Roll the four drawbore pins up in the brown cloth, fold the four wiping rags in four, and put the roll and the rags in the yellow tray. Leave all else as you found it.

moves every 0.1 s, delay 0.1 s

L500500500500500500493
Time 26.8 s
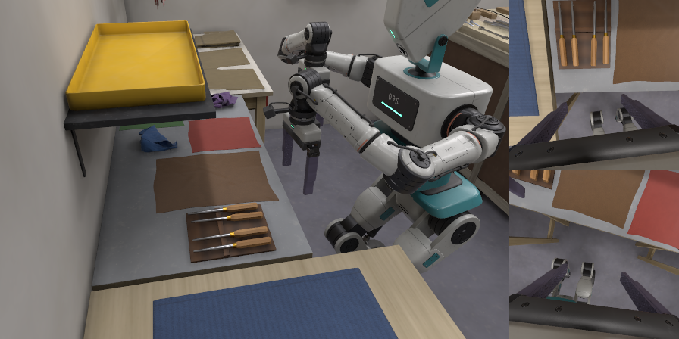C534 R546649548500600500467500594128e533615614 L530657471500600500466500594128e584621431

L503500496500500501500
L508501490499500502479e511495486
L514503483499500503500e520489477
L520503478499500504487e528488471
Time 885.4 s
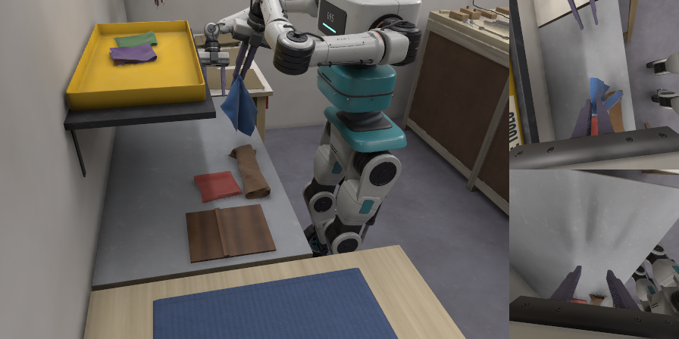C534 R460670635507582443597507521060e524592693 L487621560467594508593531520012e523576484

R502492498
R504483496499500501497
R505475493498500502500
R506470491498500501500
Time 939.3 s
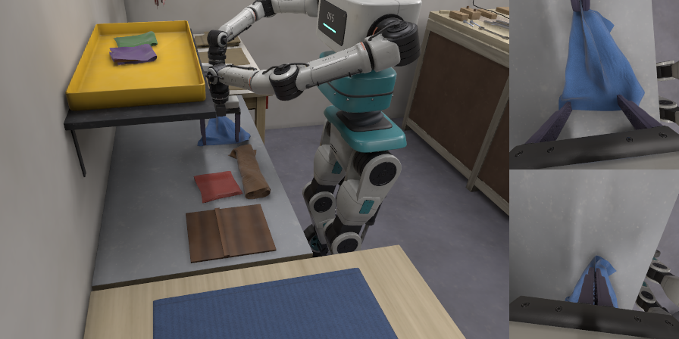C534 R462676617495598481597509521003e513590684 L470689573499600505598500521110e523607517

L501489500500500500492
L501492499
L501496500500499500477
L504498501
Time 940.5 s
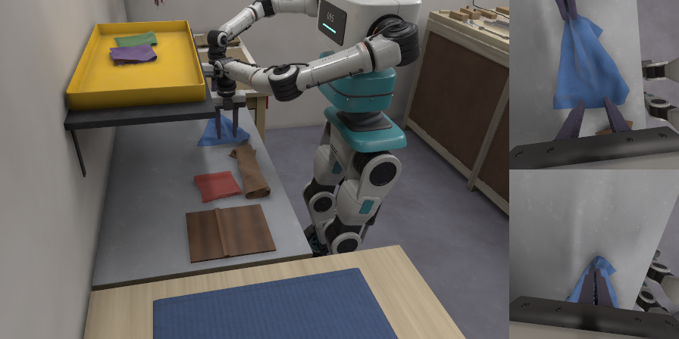C534 R462676617495598481597509521003e513590684 L476684574499600504598500522047e522606512

L504507503
L502507502
L500506501
L500507500
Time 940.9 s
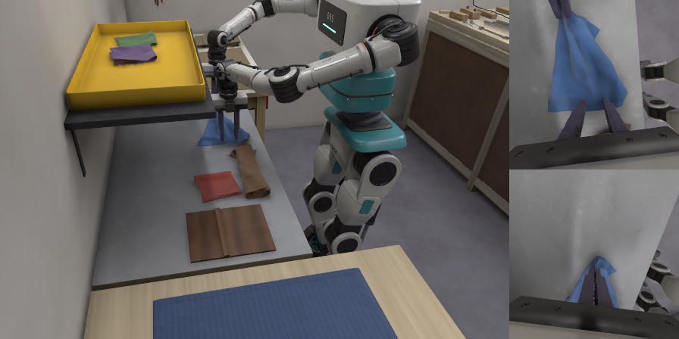C534 R462677617495598481597509521003e513590684 L478687575499600504598500522041e523607513

L500507500500500500497
L500505500
L500503500
L500503500500500500497
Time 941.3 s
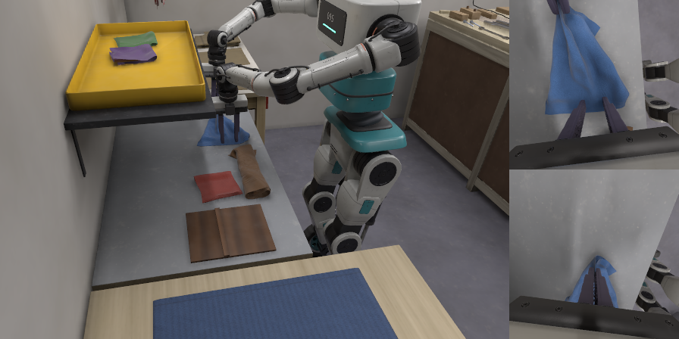C534 R462676617495598481597509521003e513590684 L478689575500600504598500522041e523608514

hold
hold
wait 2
L500502500500500500490
L500502500500500500490
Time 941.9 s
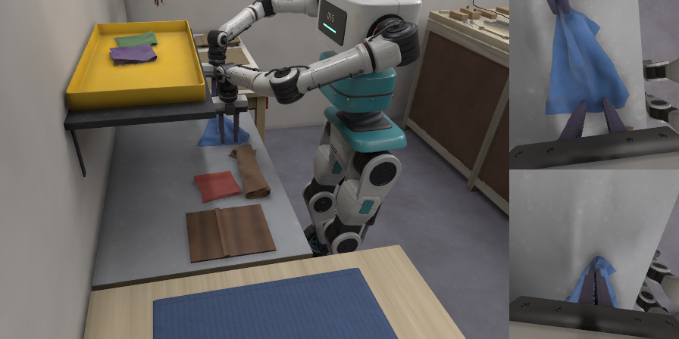C534 R462676617495598481597509521003e513590684 L478689575499600504598500522038e523608514

L500502499500500500504
hold
L500502499500500500496
hold
hold
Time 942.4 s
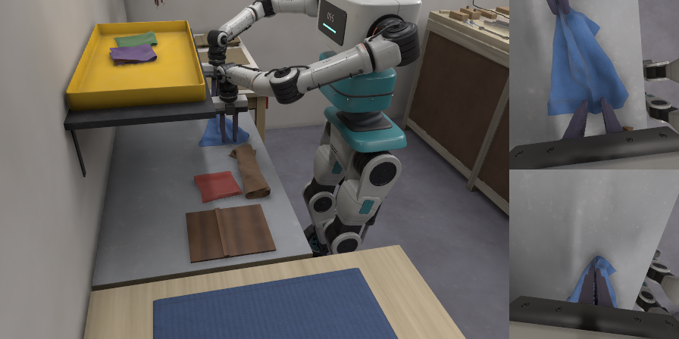C534 R462677617495598481597509521003e513590684 L478689575499600504598500522032e523608514

hold
hold
hold
L500502500500500500492
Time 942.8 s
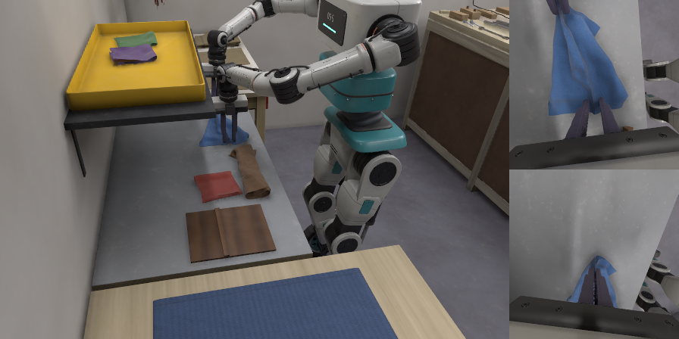C534 R462676617495598481597509521003e513590684 L478689575499600504598500521024e523608514

hold
hold
hold
L500502499500500500495
hold
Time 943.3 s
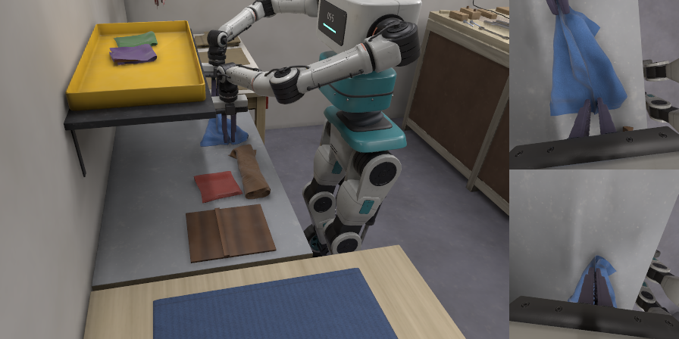C534 R462676617495598481597509521003e513590684 L478689575499600504598500521017e523608514

hold
hold
L500502499500500500495
hold
L500502499500500500504
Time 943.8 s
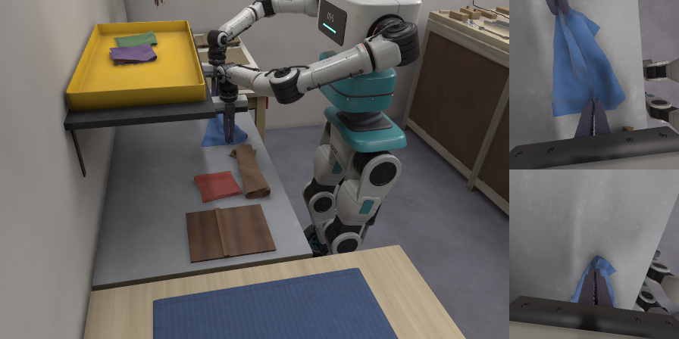C534 R462676617495598481597509521003e513590684 L478689575499600504598500521004e523608514

hold
L500502499500500500495
hold
hold
hold
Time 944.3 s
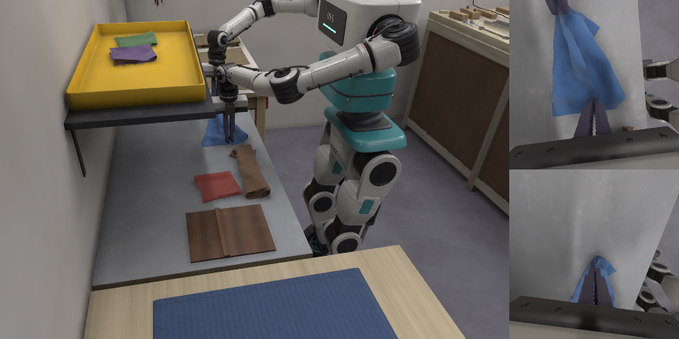C534 R462676617495598481597509521003e513590684 L478689575499600504598500521006e523608514

hold
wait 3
R500499501499500501500 L500497498500500501500
R500497501498500502500 L499491497499500504500
R499495501497499504500 L498483496499500506500
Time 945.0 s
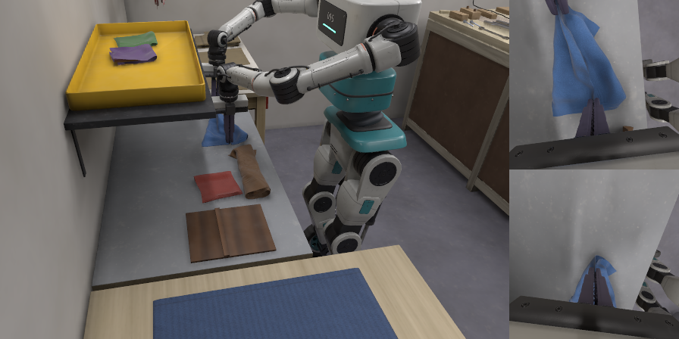C534 R462676617495598481597510521003e514590685 L478689575498600504598501521003e523608513

R499493501496499505500 L497479496498500507500
R499491501496500505500 L496477496498500508500
R499491501496500505500 L495478495498500508500
R498490500496499506500 L494478495498500509500e496486489
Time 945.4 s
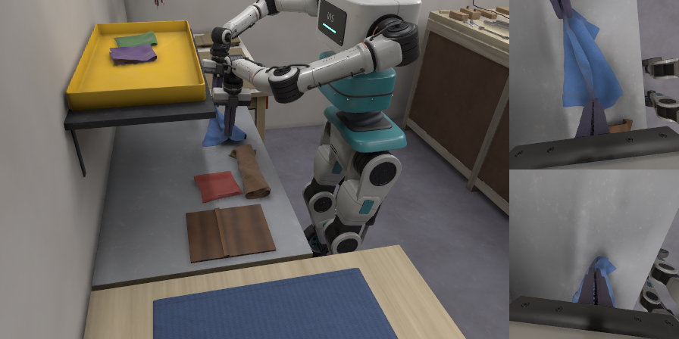C534 R461673618488596476596517521003e518589689 L476680573487599501597512521003e522605508

R496488498497499507500 L493477495498500509500
R495485498497500507500 L491477495498500509500
R495484497496500507500 L489478495498500508500
R494484497496499507500 L488478494498500509500
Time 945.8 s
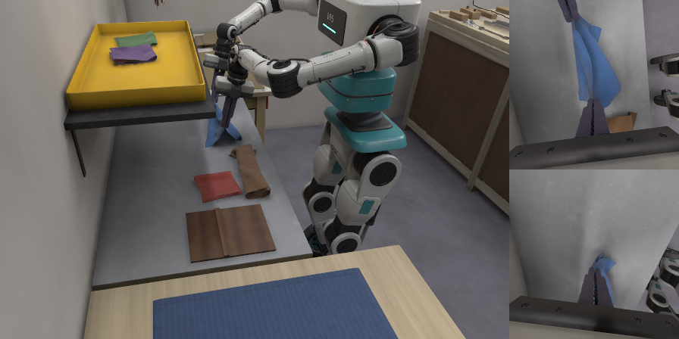C534 R460668617479593471594528520003e522588692 L473670571474596499594526520003e521599503

R493484497497499507500 L488478494498500509500
R492484496497499508500 L487481494498500509500
R490484495496499508500 L486482493498500509500
R486485495496499508500 L484484492499500509500
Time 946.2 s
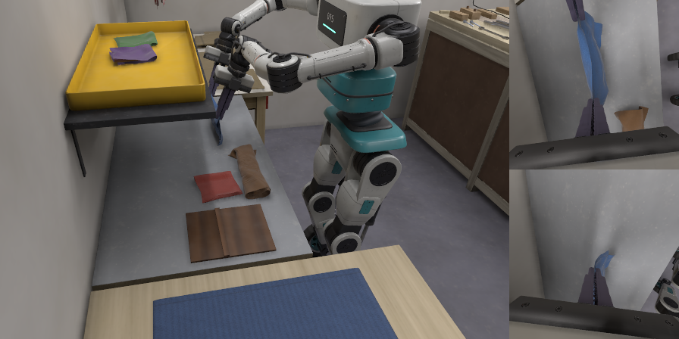C534 R457662616470589466590538520003e526586695 L469662569463593496591537520003e520594501

R483486494496499507500 L482485492499500508500
R484489494497500506500 L485489494499500506500
R488492495498500504500 L489493496500500505500
R494496498499500502500 L494496497
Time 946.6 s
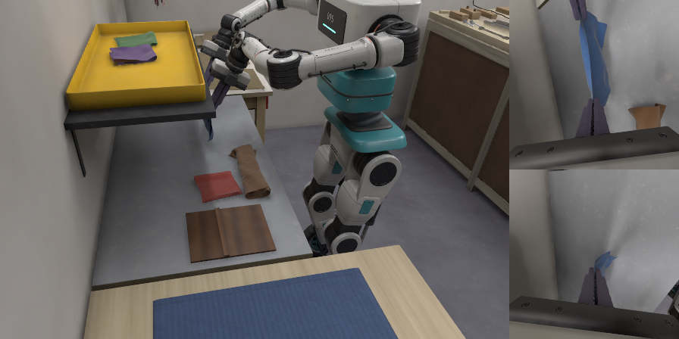C534 R450655613460583460585550518003e526586695 L461654565451587494585549519003e520592499

hold
R500500500
hold
R500500500
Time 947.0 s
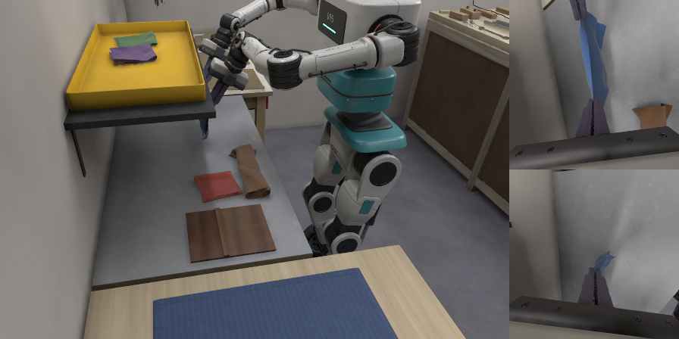C534 R449654612459582460584551518003e526586695 L459653564449586495584551519003e520591498

hold
hold
hold
hold
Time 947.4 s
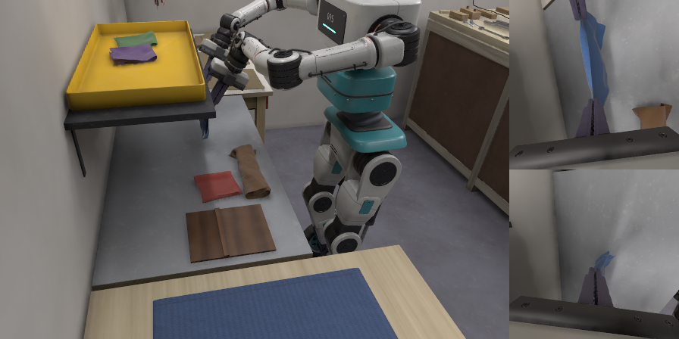C534 R449654612459582460584551518003e526586695 L459653564449586495584551519003e520591498

hold
hold
hold
hold
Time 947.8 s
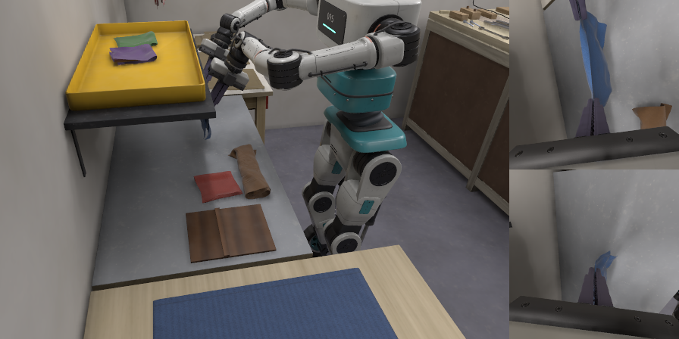C534 R449654612459582460584551518003e526586695 L459653564449586495584551519003e520591498

hold
hold
hold
hold
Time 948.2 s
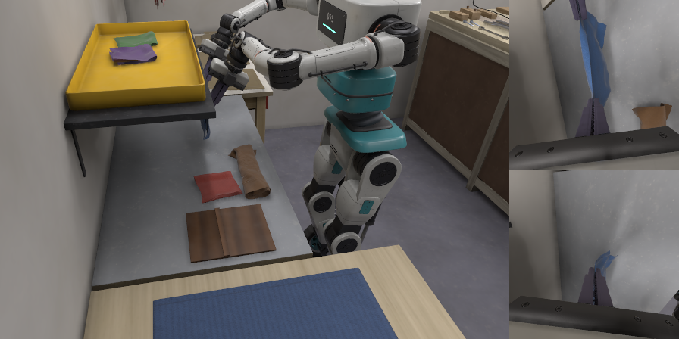C534 R449654612459582460584551518003e526586695 L459653564449586495584551519003e520591498

hold
hold
hold
hold
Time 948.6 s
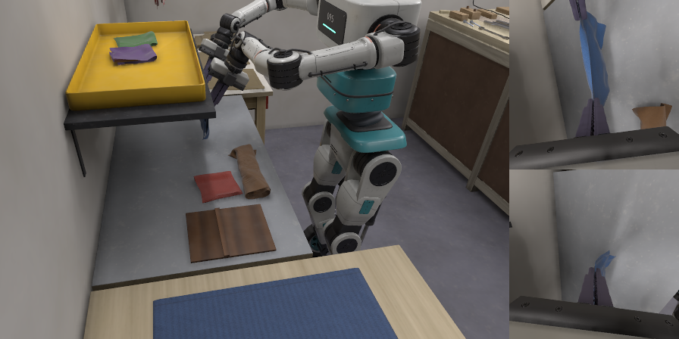C534 R449654612459582460584551518003e526586695 L459653564449586495584551519003e520591498

hold
hold
hold
R499501500499499500500 L499501500
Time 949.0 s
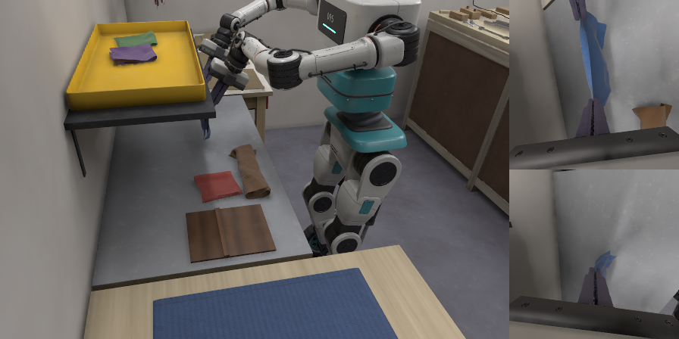C534 R449654612459582460584551518003e526586695 L459653564449586495584551519003e520591498

R498502500 L498502499
R497503500498499500500 L497503499
R496504499497498500500 L497504498499500501500
R496504499497498500500 L497504499
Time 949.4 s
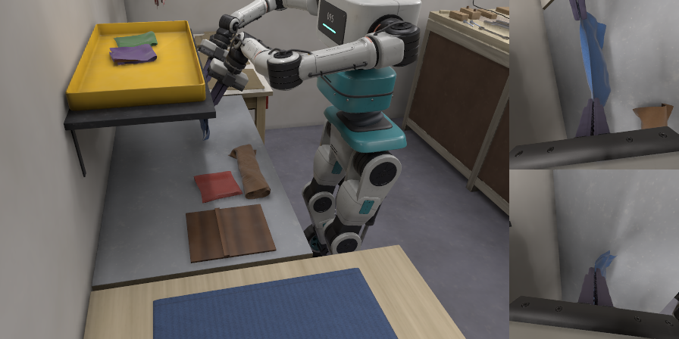C534 R448654612459581457584552518003e526586695 L459654564449586495584551519003e520592498

R496504499497499500500 L496504499500500501500
R496504500497499500500 L496504498
R497504500497498500500 L497504498
R497502500 L497503499
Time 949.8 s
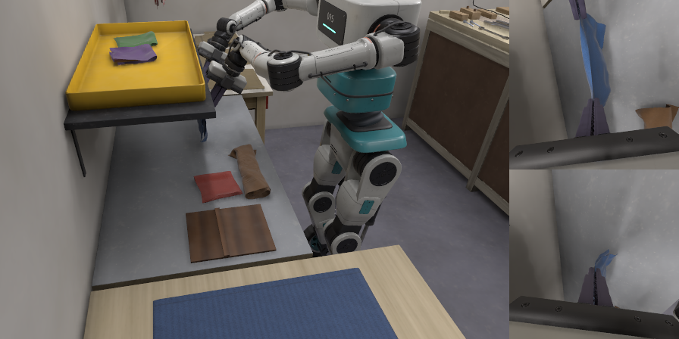C534 R446656612461579453583552518003e526587695 L457656564448585494583552518003e520593498

R498501500499499500500 L498502499
R498501500499500501500 L499501499500500501500
hold
R500500501500500500500
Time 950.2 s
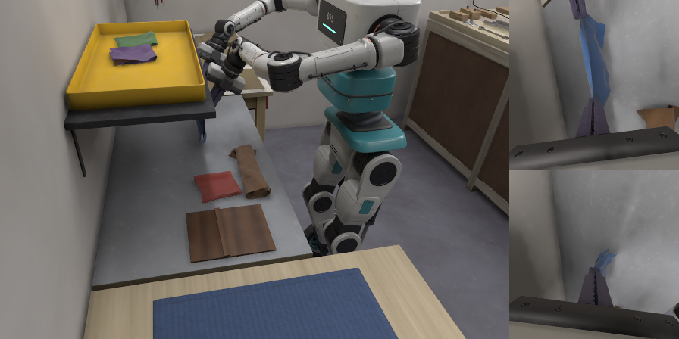C534 R445657612462578450583553518003e525588695 L456657563448585494583552518003e520593498

hold
hold
hold
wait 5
R494500498500501503500 L494500498499500502500
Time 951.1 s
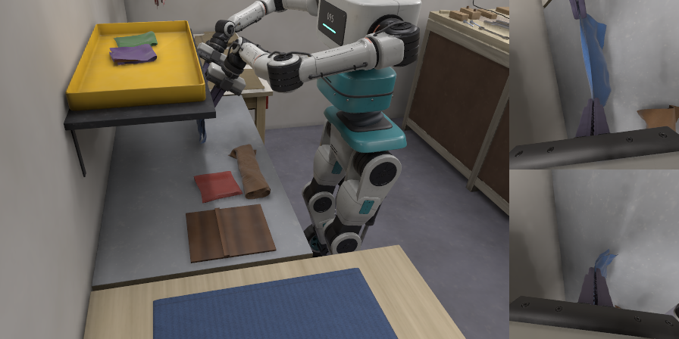C534 R445657612461577450583553518003e526588695 L456657563447585495583553518003e520593498

R489501497501501505500 L488502497498500504500e499497503
R492507498502501504500 L492507498499500504500
R499511499501501503500 L500510499500500503500
R507514501501501501500 L507514501
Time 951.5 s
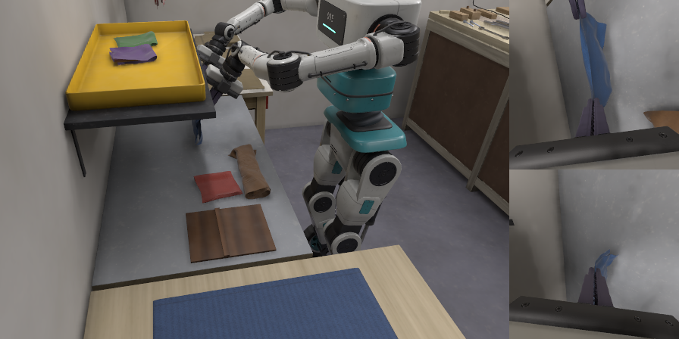C534 R442659611456576452580557518003e524588694 L453659563443582493580557518003e520593498

R512514503500501499500 L511514502500500499500
R515514504500500498500 L515514503501500498500
R517512504501500498500 L517512503501501498500
R518511504501500498500 L518511503
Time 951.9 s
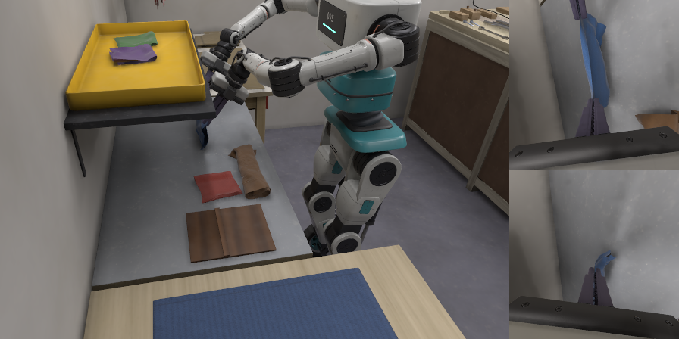C534 R447664612457576452581556517003e526589695 L457664563444583494581556518003e521597498

R518511504 L518511504501500499500
R516511504 L517512504501500499500
R516511504 L516511503
R516511503 L516512503500500500500
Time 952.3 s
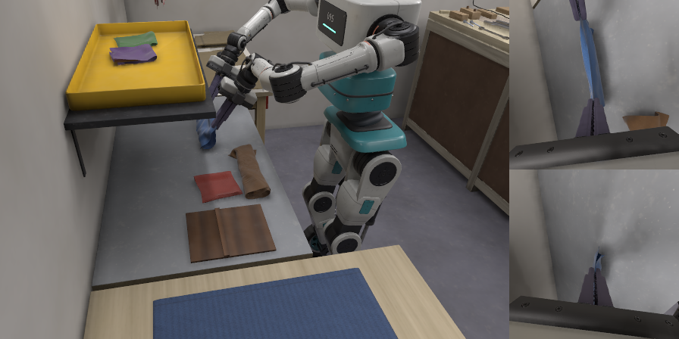C534 R455670614458577453582555518003e530589697 L466670565445583496582555518003e522600497

R516512503 L515512503500501501500
R515512504500500501500 L515511503
R515512503 L516512503501500501500
R516512504 L516512503
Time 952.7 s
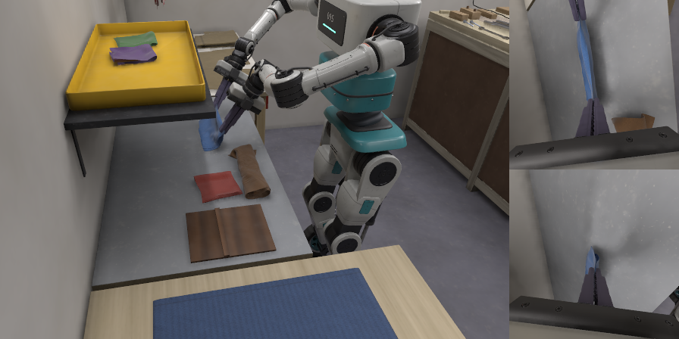C534 R461674615458577453581556518003e533589699 L472674567444583497581555517003e524604496

R516512504500500501500 L515512503500500501500e502505502
R515512503 L515512503500501501500
R515513504 L515512503
R515512504 L515512503
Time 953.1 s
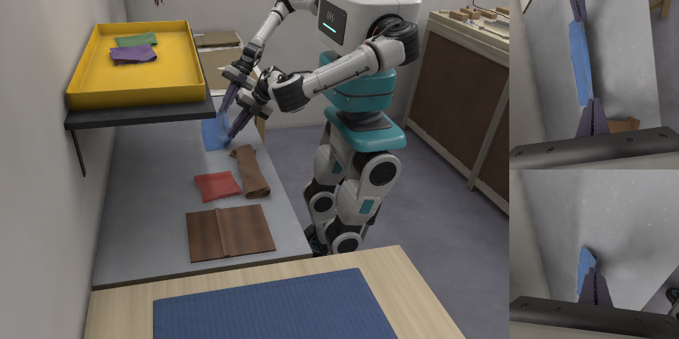C534 R469680616457576452581557517003e536589700 L480680568443582498581557517003e525607497

R515511504500500501500 L516511504500500501500
R516510504 L517511503
R516509503 L516510503
R512506502 L512508502
